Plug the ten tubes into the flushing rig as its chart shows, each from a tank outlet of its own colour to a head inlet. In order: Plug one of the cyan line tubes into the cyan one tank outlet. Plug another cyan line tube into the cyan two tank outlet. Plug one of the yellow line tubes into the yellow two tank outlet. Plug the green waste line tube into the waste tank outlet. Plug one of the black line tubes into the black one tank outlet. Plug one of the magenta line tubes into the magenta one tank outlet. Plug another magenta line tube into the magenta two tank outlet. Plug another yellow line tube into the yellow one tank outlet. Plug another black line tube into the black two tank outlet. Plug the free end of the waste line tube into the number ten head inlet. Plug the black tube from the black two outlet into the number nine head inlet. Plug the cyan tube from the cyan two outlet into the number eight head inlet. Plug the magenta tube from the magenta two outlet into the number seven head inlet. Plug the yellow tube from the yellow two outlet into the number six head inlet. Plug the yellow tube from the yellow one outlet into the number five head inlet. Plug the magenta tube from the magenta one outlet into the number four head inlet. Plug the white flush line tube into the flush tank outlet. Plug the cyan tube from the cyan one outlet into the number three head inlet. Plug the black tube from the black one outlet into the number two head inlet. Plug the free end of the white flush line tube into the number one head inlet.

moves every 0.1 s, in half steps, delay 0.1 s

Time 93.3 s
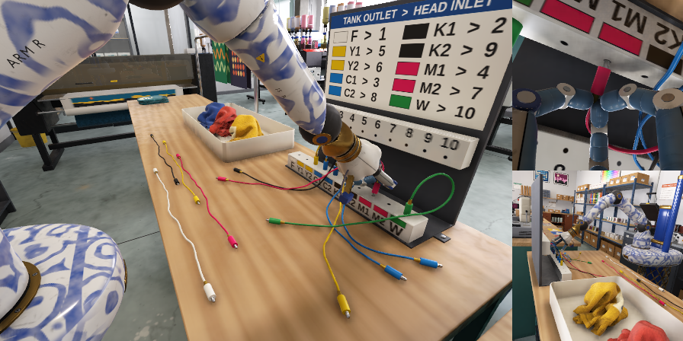C526 R571570379567565535461491591003t500487633i510506632m499503633e477477321

R487506494492500517500
R492504497
R496504498498502504500
hold
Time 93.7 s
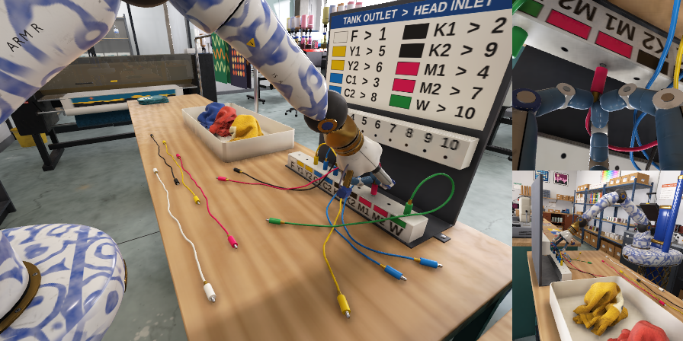C526 R569570378561572532461492592003t500486634i510505631m500503632e472475329

hold
R498504500500500502500
hold
R498508500
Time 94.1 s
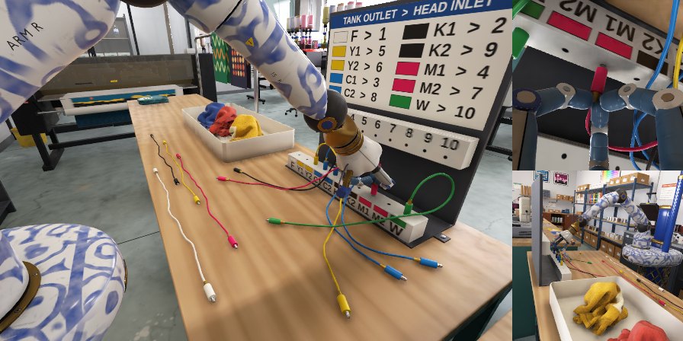C526 R569570377561573532462492592003t500486634i510505631m500503632e471475330

R498514500
R498518500
R498522502
R498524502
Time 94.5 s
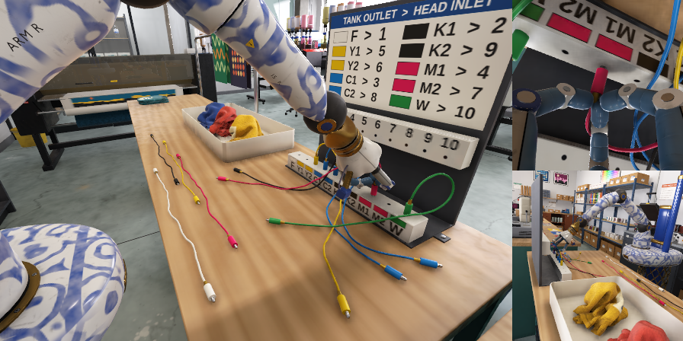C526 R569570377561572532462492592003t500486633i510505631m499503632e471475330

R498526502
R498522502
hold
hold
R498512502
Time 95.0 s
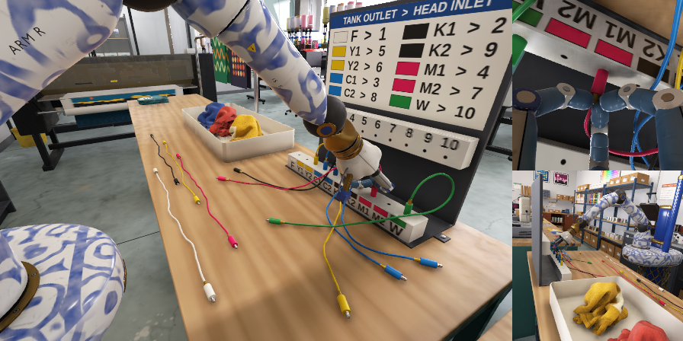C526 R569572377562572532462492592003t500486633i510505631m499503632e472476330

R498502502t500506496i495498497m505495495
R500494502t500500498i501501500m495500499
R498486502t500495499i506504501m486506500
R492478497t500494500i507504502m484507501
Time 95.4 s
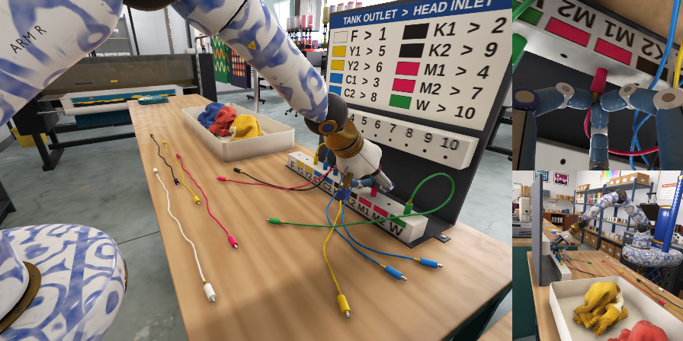C526 R569571377560573532462492592005t500485633i511506631m498503631e471476330

R479470490500498500500t500495500i505503501m484507501
R454458481496492502500t500498500m488506501
R428450476490482503500m491504501
R404460477479462506500m498501501e448434462
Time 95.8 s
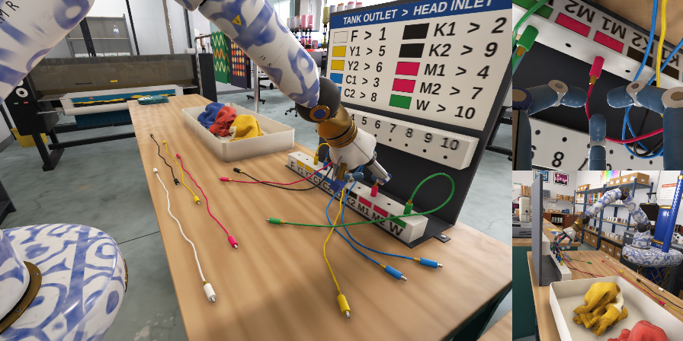C526 R562563375559574533458493590026t500480633i517510632m480511632e467469327

R388478480471444509500m503498500e448442464
R382492477467434508500
R382502475465432510500
R385514469465434510500m502499500
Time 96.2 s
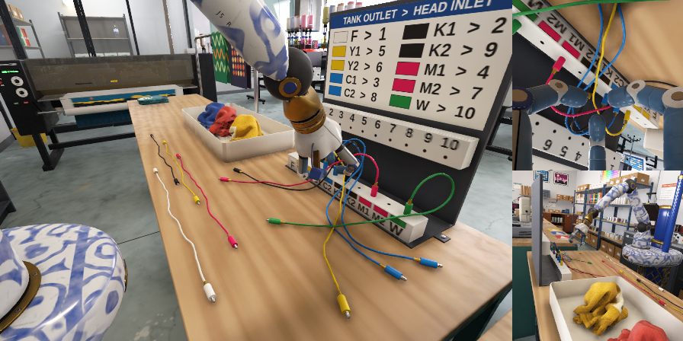C526 R538559370541583537426507567025t500480633i517510632m481510632e457456318

R385522467465434510500m501500500
R385526463465434510500
R387526464464434512500
R387526464464434512500
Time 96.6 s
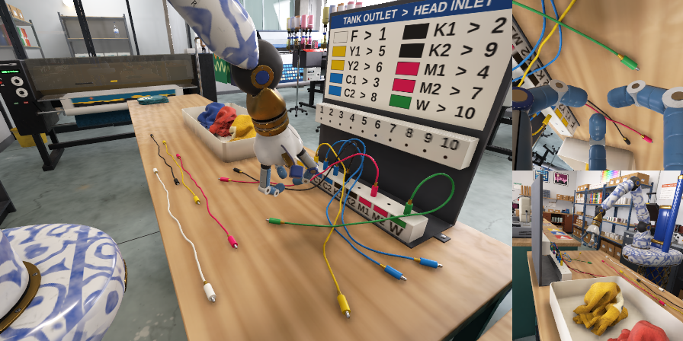C526 R513564363520594529403514522024t500480633i517510632m483510632e449450314

R387528466465434510500
R395538468465436510500
R409550472467438510500e506506517
R438550481473452507500e521514514
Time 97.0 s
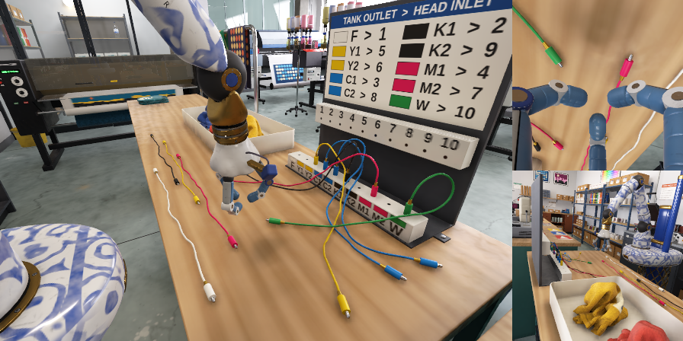C526 R489571355504599511404507473024t500480633i517510632m483510632e443448315

R463542488481468506500e525516515
R482524496490484503500e517510510
R494508499498494502500e508504505
Re502500500
